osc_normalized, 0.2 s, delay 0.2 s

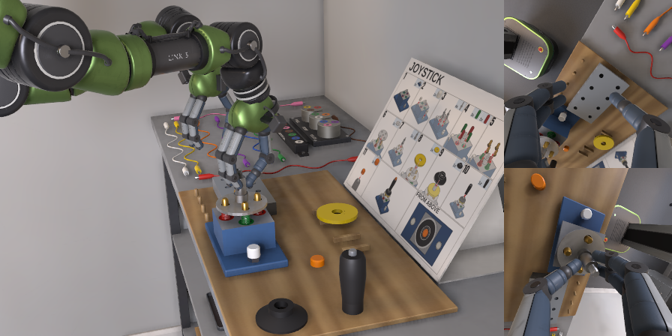R 605 134 140, -27 -12 -95, -87 -40 30, 15, tips 0 -18 145, 12 14 146, -12 14 147. L 594 371 142, -6 -3 -100, 86 50 -7, 63, tips 0 41 145, 12 -39 147, -12 -40 147. Base. Camera 395 -940 601, 19 91 -37, 97 -23 -6

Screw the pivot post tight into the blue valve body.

[0.000, -0.003, -0.004, -0.001, 0.000, -0.121, 1.00, 0.000, 0.041, -0.018, 0.000, -0.039, -0.014, 0.000, -0.038, -0.010, 0.000, 0.000, 0.000, 0.000, 0.000, 0.000, -0.01, 0.000, 0.000, 0.000, 0.000, 0.000, 0.000, 0.000, 0.000, 0.000, 0.000, 0.000, 0.000]
